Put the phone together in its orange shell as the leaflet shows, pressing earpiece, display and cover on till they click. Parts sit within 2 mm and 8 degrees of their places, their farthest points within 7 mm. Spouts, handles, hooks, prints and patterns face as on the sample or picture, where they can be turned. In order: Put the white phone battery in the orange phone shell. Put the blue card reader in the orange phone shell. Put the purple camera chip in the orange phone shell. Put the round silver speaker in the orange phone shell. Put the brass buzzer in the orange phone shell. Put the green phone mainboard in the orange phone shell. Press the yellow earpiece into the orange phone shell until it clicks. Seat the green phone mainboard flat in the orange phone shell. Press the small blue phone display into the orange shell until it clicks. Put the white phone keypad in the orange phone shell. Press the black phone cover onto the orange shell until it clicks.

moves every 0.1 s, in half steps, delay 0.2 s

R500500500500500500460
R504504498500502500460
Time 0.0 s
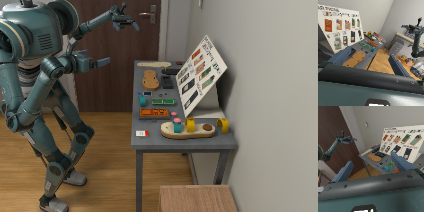C533 R445609502552513585585502448110e373663461 L462623629545522414413491452110e371646678

R508510496497504500460
R523528490493512505460
R542548479488522508460
R555566475487530510464
R561572472486534512500
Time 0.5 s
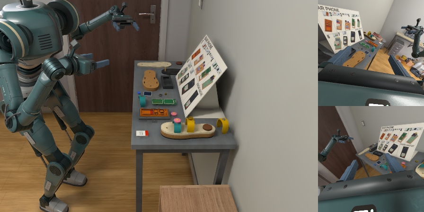C533 R448613501556517581582502443076e372664460 L462623629545522414413491452110e371646678

R562574470484534513500
R562574470486534514500e500508510
R563576468486536514500e505508517
R565574470488536516500e510506516
R563572468489534517500e518504516
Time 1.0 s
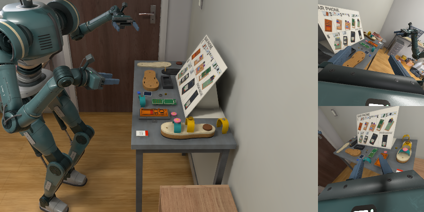C533 R464631493574533558561502421044e368665461 L462623629545522414413491452110e371646678

R563574468489534517500e524506521
R563574468491536518500
R562572470491536518500
R562572470492534519500
R559574470494532518500
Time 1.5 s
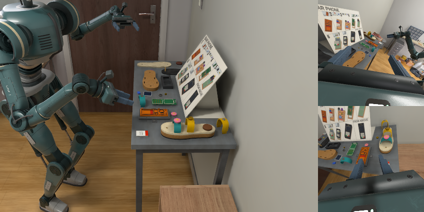C533 R483653484582551526530501405044e375667468 L462623629545522414413491452110e371646678

R550566476496528515500
R535558482497520510500
R520542491499512507500
R508524496
R501508498
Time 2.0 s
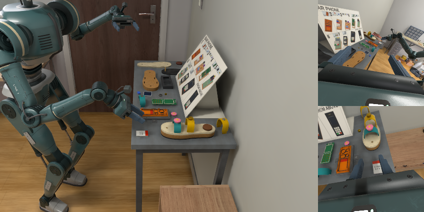C533 R494669479578562508510500400044e382667474 L462623629545522414413491452110e371646678

hold
hold
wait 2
R501508493
R500516487501502498500
R500532487e487510507
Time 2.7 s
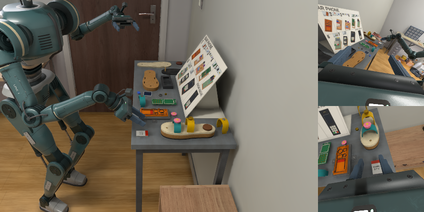C533 R494670478578562507509500400044e382667474 L462623629545522414413491452110e371646678

R499544492501502498500e484512510
R501550496e484510510
R500546497e487508507
R500540500
R499530502
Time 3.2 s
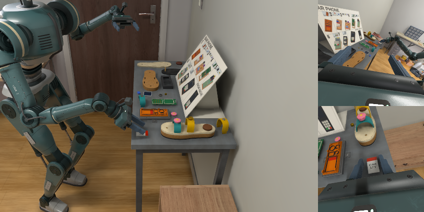C533 R494680476579561507508501400044e379669475 L462623629545522414413491452110e371646678

R500518500
R500510500
hold
hold
R500500500
R500494500500500503496
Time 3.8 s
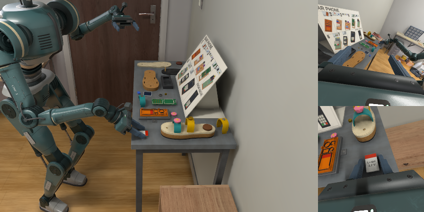C533 R494684476580560507508501400044e377670476 L461623629545522414413491452110e371646678

R500492500
R500492500500500500496
R500498500500500500496
R500500500500500500496
R500500500500500500496
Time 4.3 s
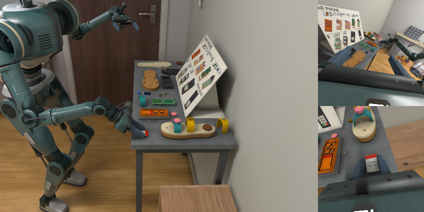C533 R494683476579561507508501400036e378669476 L462623629545522414413491452110e371646678

hold
R500500500500500500496
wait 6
R500490500
R500478500
R502466507
R504462518
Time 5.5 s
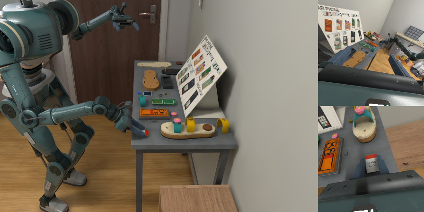C533 R494681476579561507508501400034e378669475 L462623629545522414413491452110e371646678

R509466550
R515474578
R519478599e529500541
R518478606500502500500e533478493
R518482606e544452448
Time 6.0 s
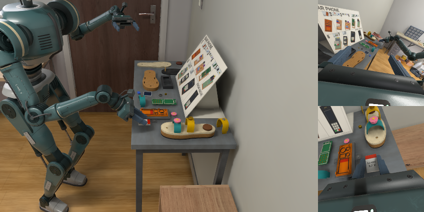C533 R497673491579561507508501400034e384669481 L462623629545522414413491452110e371646678

R515488594e551438436
R511500567e543448455
R506510543502500501500e530462472
R502512520e514480486
R501508506e503492492
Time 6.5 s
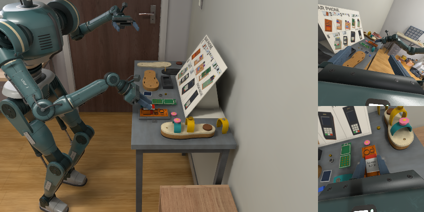C533 R500672512579561506507501400034e394657471 L462623629545522414413491452110e371646678

hold
hold
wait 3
R494506498e495498491
R487514497e494496482
R488520496e495490478
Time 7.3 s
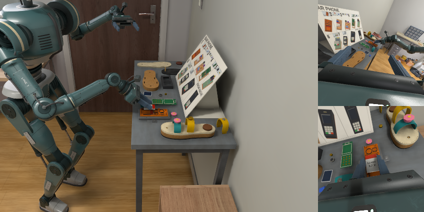C533 R500673513579561506507501400034e395656469 L462623629545522414413491452110e371646678

R494524498e499486482
R498522499e503488487
R500518500e502492491
R500510500e503492492
R500506500e504494495
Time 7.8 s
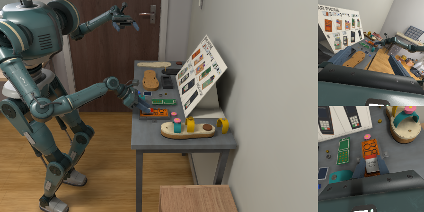C533 R499678512579561506507501400034e394653466 L462623629545522414413491452110e371646678

R500504500e501498498
hold
hold
hold
R500502500500500500510
R500502500500500500506
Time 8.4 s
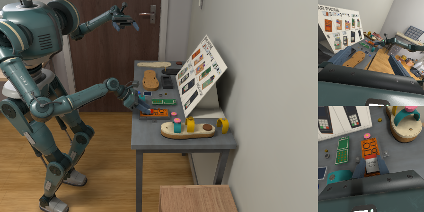C533 R499679512579561506507501400034e395652465 L461623629545522414413491452110e371646678

R500500500
hold
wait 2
R500484500
R499466502
R498438509
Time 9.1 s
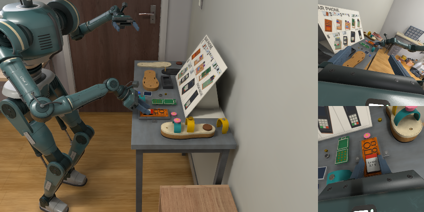C533 R498679512579561506507501400040e394652465 L462623629545522414413491452110e371646678

R495422522500498500500
R488426554500492500500
R480444584500488500490
R472470603500486500500
R470490612500486500500
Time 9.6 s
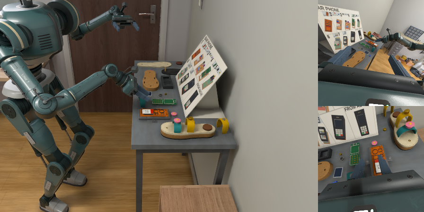C533 R496662522579561510511501401035e400648467 L462623629545522414413491452110e371646678

R470510612500486500500
R472524610500486500500e522502546
R472544603500486500500e529480528
R474558594500486500500e538460517
R479564572500488500500e540450511
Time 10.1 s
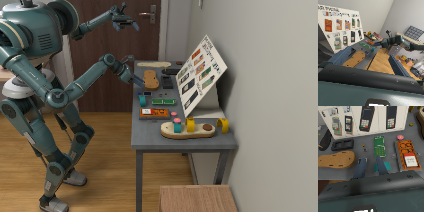C533 R488665551577561519524501403030e407648478 L462623629545522414413491452110e371646678

R484562549502492501500e537448509
R493544522e525462504
R497524508e513478503
R499508502e506490499
R500502500
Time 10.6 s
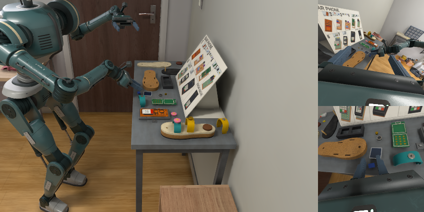C533 R485678562576561524529501404030e414638481 L462623629545522414413491452110e371646678

hold
hold
hold
R499504504e506490505
R498510506498502499500e513480510
R498518506e517472511
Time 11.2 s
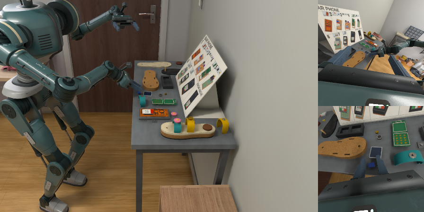C533 R485679562575561524529501404030e414638480 L462623629545522414413491452110e371646678

R499526504500502500497e515472510
R500520500e512478507
R500510500500500500497e508486503
R500504500
R500502500500500500497
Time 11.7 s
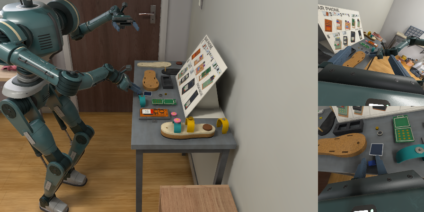C533 R485683563576561523528501404024e418631483 L462623629545522414413491452110e371646678

hold
R500500500499500502497
hold
hold
R500486500
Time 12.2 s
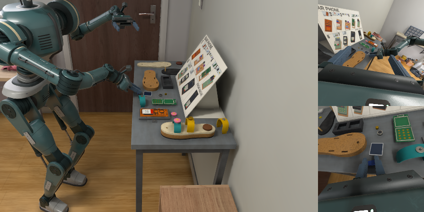C533 R485684563576561523528501404021e418631483 L462623629545522414413491452110e371646678

R500466497
R506436489
R513418477500502500500
R527422450500506500500e503446461
R539442421500512500500e494454452
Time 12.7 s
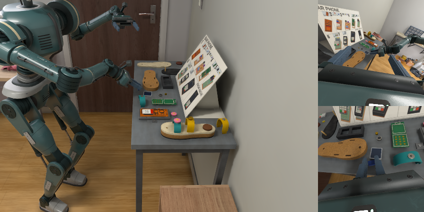C533 R485674562576561523528501404021e419627481 L462623629545522414413491452110e371646678

R549470403500514500500e485470448
R551490397500514500500e480484448
R550502394500514500500e477490451
R549508396500514500500e480496461
R551522397500514500500e482504471
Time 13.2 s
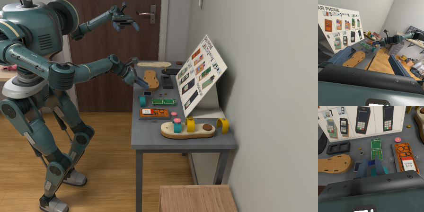C533 R497664537578561514517501401021e416617467 L462623629545522414413491452110e371646678

R546534406500512500500e483510476
R537548425500510500500e487518487
R524548450500508500500
R511536476
R503518492
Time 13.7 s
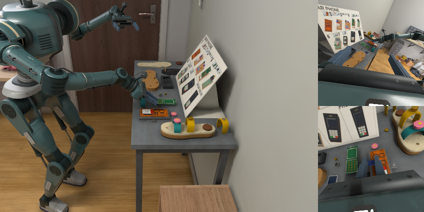C533 R508673516579561506507501400021e413620462 L462623629545522414413491452110e371646678

R501508498
hold
hold
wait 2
R500504500
R501510498
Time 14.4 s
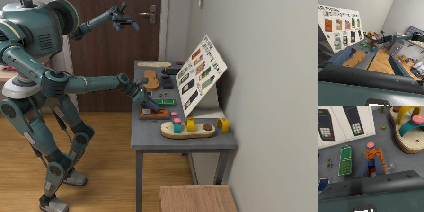C533 R509676515579561505506501400021e412622463 L462623629545522414413491452110e371646678

R500512497
R500512500
R500510500
R500508500
hold
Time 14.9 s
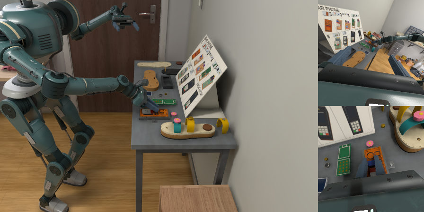C533 R509678514579561505506501400021e412623463 L462623629545522414413491452110e371646678

hold
R500504500
R500502500
R498502499
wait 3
R500502500
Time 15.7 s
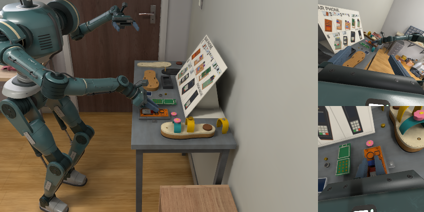C533 R509678514579561505506501400021e412624463 L462623629545522414413491452110e371646678

R500504500
R500504500
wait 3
R500502500500500500505
hold
hold
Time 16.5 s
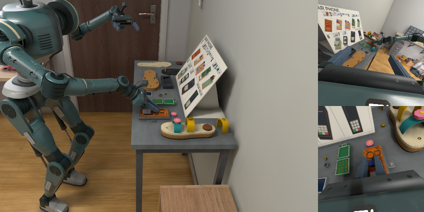C533 R509679514579561505506501400021e412624463 L462623629545522414413491452110e371646678

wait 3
R500490500
R500480500
R494472495500502500500
R484470488500504500500
R464468471500510497500e479482463
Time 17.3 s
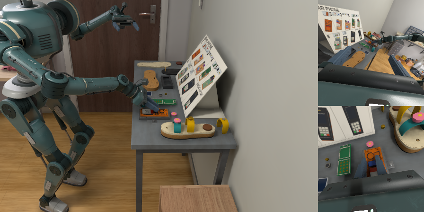C533 R508676514579561505506501400026e412622462 L462623629545522414413491452110e371646678

R439472457500514497500
R421474445501516498500
R416472439501518498500
R413470436498520499500e443488443
R414470437498520499500e441484446
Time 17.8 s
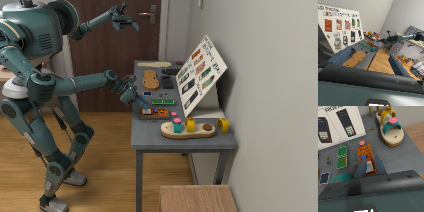C533 R492668503580560496494502400026e402620449 L462623629545522414413491452110e371646678

R414470437500520497500e437482448
R413470436500520497500
R412472438498520499500
R413472436498520499500
R414472437500520500500
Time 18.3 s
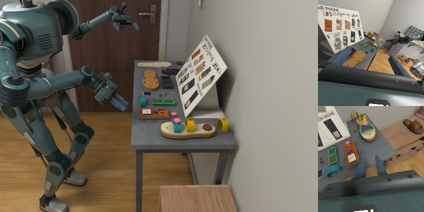C533 R472661488580558483478501402026e389616438 L462623629545522414413491452110e371646678

R414472437500520500500
R421474442498518499500
R432478451498516499500
R455486467498510499500
R475492483500506500500
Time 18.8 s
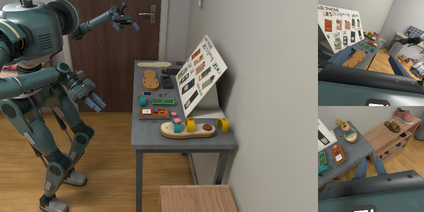C533 R448653471576557468461501408026e365612427 L461623629545522414413491452110e371646678

R491498493
hold
hold
R500500500
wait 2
L504502501501498498500
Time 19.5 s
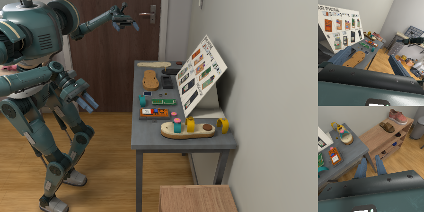C533 R445652469575557467458501409026e361611427 L462623629545522414413491452110e371646678

L510506500505496497500
L514508501508494493500
L519510502509494492500
L525512504513492490500
L530514504516490487500
L532514505517488485500
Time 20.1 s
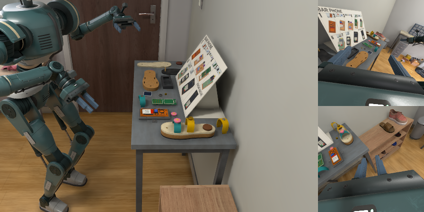C533 R445652469575557467458501409026e361611427 L464624629549524416414497449110e371646678

L535514507521486483500
L539514508525486479500e511504499
Re503492500 L542512508527486475500
L544508512530486472500
L544506512532486469500
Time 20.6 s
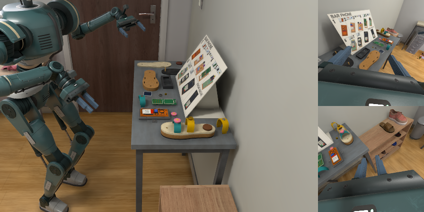C533 R445652469575557467458501409026e361611427 L473628631561530427421519441110e373646678

L544502512534486466500
L545494510539486464500
L544486509541486461500
L542478508543488455500
L536472503546490452500
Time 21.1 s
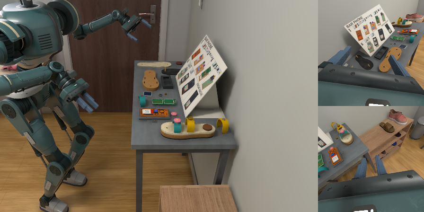C533 R445652469575557466458501409026e361610427 L485629634578529445439556444110e376645679

L532464498550490450500
L527456491551492449500e517498501
L523450487554494448500e518494504
L516446482557494448500e519492505
L511442476558494446500e520492503
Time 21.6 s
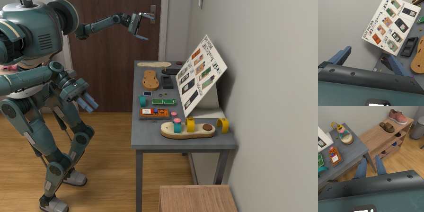C533 R445652469575557467458501409026e361610427 L495619633592509462481596478110e381645679

L505442468558496446500e520492503
L495442458559500445500e520490503
L488444447562502442500e520490503
L480446438564502441500e522488505
L471452431566502440500e522488505
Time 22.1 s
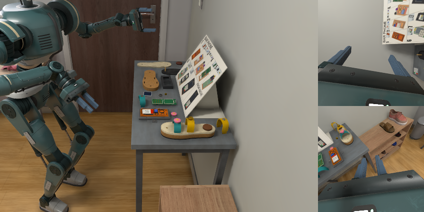C533 R445652469575557467458501409026e361610427 L496604625591483462530591530110e387642680

L463464425566506440500e520488503
L456476417567508438500e519486502
L451486413567508438500
L446502411568510439500
L445518415570510441500
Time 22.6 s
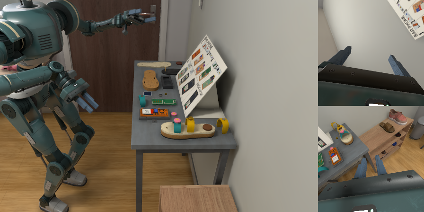C533 R445652469575557466458501409026e361610427 L489595608576465444566539565110e391640681

L445532418570512441500e518482506
L446546424571514439500e518486504
L454556436570512441500e518484504
L464564449570508443500e515482504
L476566463568506447500e516476505
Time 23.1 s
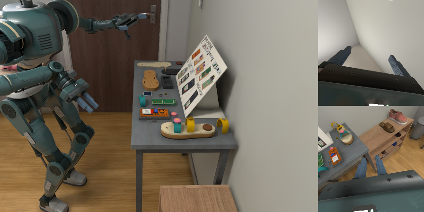C533 R445652469575557467458501409026e361610427 L474600586550475417572459556110e396636682

L487568474564506448500e516476505
L494570485564504448500e515478504
L504568495563502450500e512478504
L509564505561502452500e512478504
L516562515560502453500e510480503
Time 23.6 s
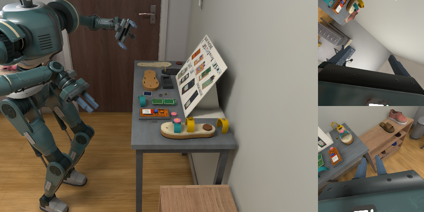C533 R445652469575557467458501409026e361610427 L468619576540510409535406505110e400629683

L521558522559500455500e509478505
L526550528558500456500e509476505
L530542534555498459500
L533534539553498463500
L535526540550496463500
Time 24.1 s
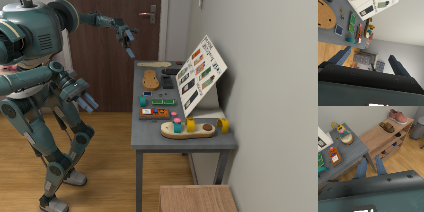C533 R445652469575557467458501409026e361610427 L473634581549538422495412454110e403624684

L533518542547496463500e503484502
L533514542544496466500e505478504
L533506542542496469500e505480504
L532500540539494470500e503486502
L529496538535494472500
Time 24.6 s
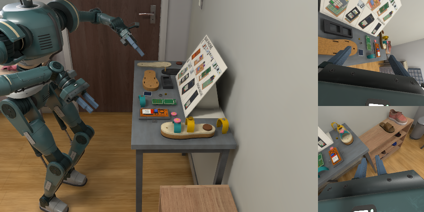C533 R445652469575557467458501409026e361610427 L482640591566549443473445421110e404619685

L525494535533496475500
L524490534530496478500e500488503
L522488530526494480500e502484504
L517488526522494482500e502490501
L515488522518496484500
